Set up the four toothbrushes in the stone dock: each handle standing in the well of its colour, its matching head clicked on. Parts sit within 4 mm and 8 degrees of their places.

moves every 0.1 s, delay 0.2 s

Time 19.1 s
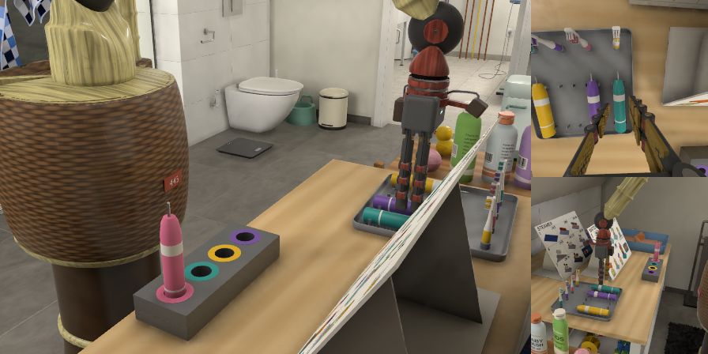C522 R565594459498600497453497412039e501446483

R499523499
R498522499
R498515499
R498506499
R497501500500500500477
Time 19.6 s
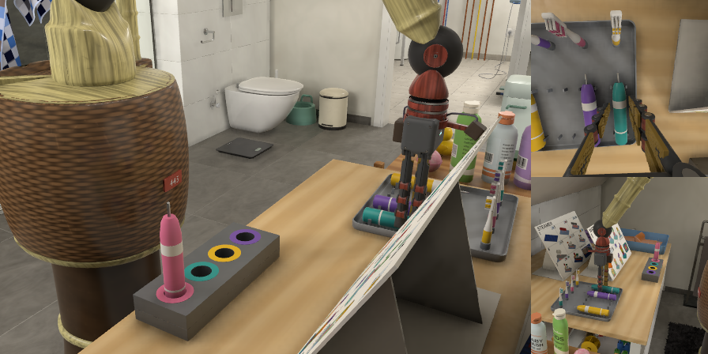C522 R566604458498600497453497412039e505453482

hold
hold
hold
hold
hold
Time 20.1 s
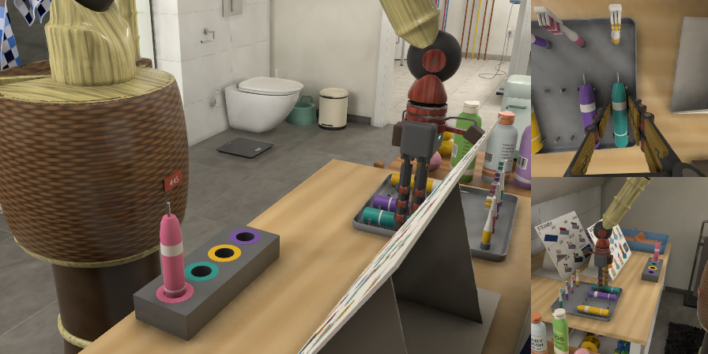C522 R565605459498600497453496412031e505453482

hold
hold
R499498499
R499494499
R499488499
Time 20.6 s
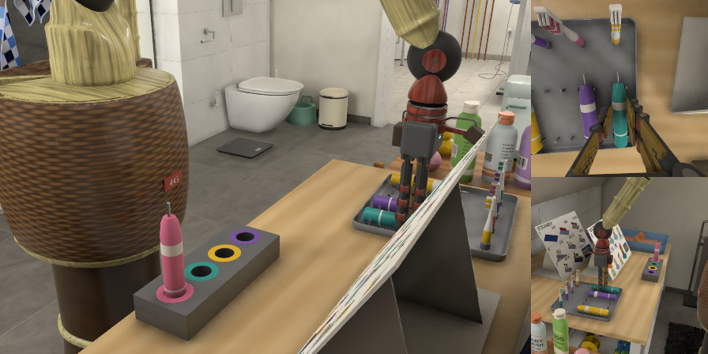C522 R565605458498600497453496412027e505453482

R499472500
R498457499499500499500
R493444496497502498500
R484441492494504497500
R471443484488508494500
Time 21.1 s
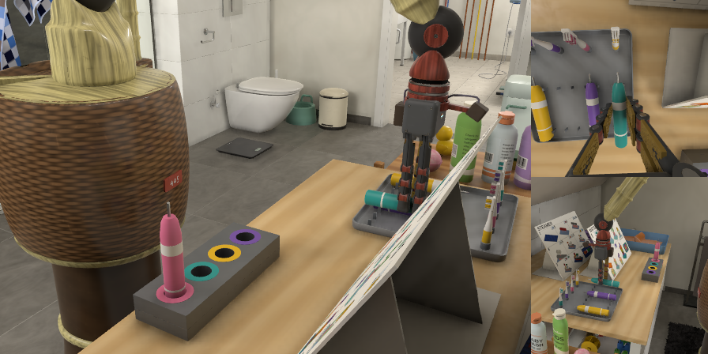C522 R565590458500600495452496412027e498442484

R459450477482511491500
R457467477481511490500
R462483480482511490500
R467494482483510492500
R468496482483510492500
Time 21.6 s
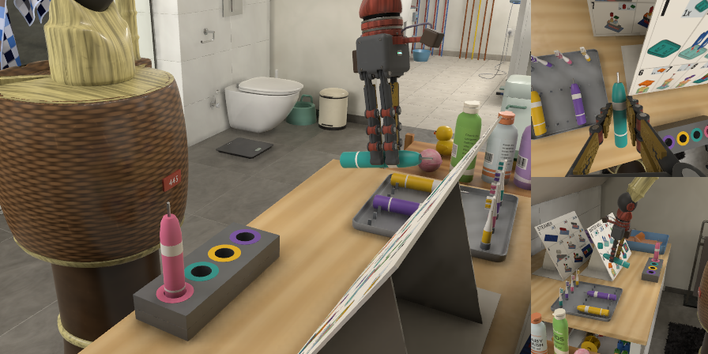C522 R547570449512594469437483425027e478422491

R465496482483510491500
R463496482482511490500
R462497481482511489500
R457497478479513488500
R447498471474516485500
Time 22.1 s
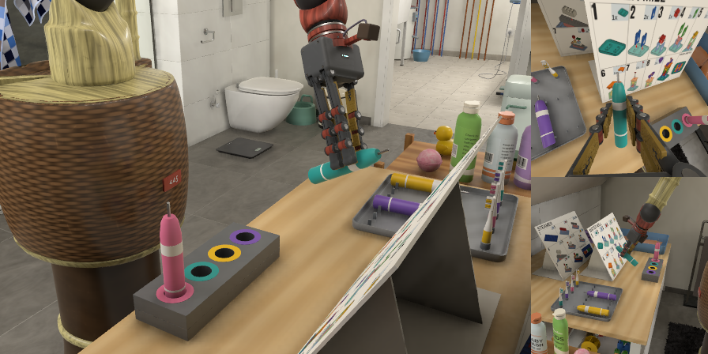C522 R530569440517578440421475444027e468424496

R439498467469519483500
R435497466467520482500
R435496467467519482500
R435496468468518482500
R440498472472517484500
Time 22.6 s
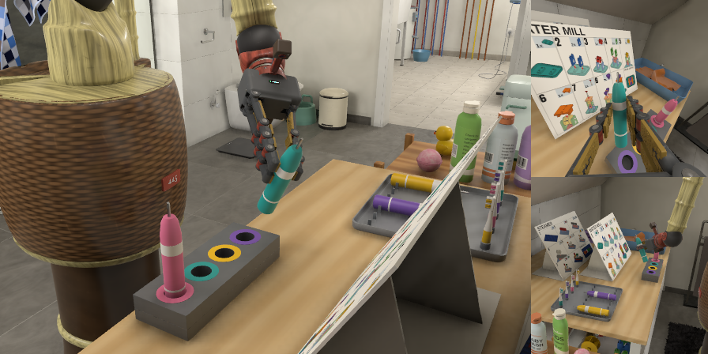C522 R501568425510536407403482483027e471442496

R449500477477514487500
R463507484484510491500
R477517491490506495500
R488522496495503498500
R495520499
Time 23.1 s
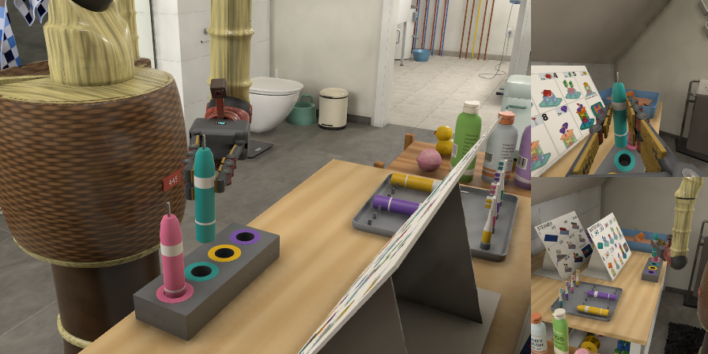C522 R479571414493501400400499507027e479466486

R498513500
hold
hold
hold
hold
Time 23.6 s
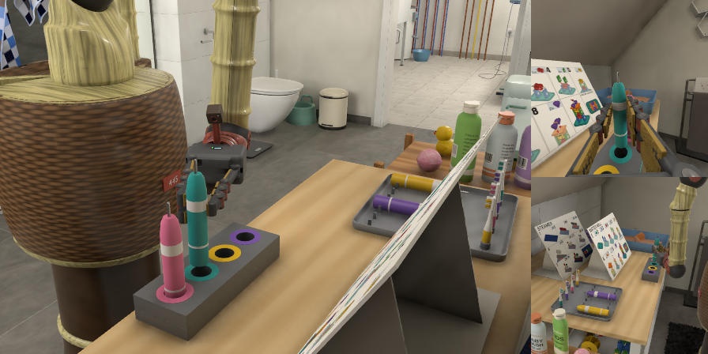C522 R478577414492500400400500508027e481473484

hold
hold
R499499500
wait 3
R500500502
R500503504
R500508504
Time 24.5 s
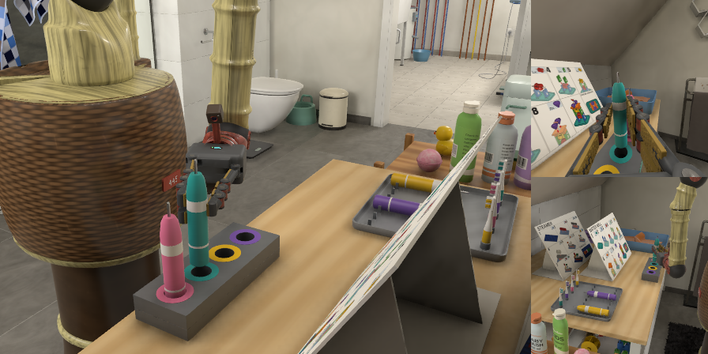C522 R478577414492500400400500508027e482473484

R499512502
R499515500
R499515499
R498514499
R498510500
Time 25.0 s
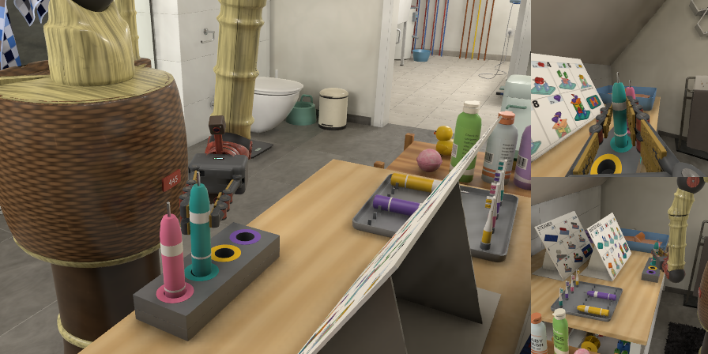C522 R479584415492500400400500508027e484480484

R498506500
hold
hold
R499500500500500500515
hold
hold
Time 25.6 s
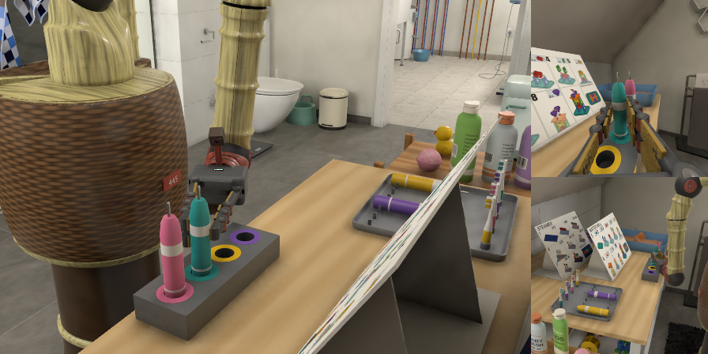C522 R479587415492500400400500508027e485483484

hold
hold
hold
R498498500
hold
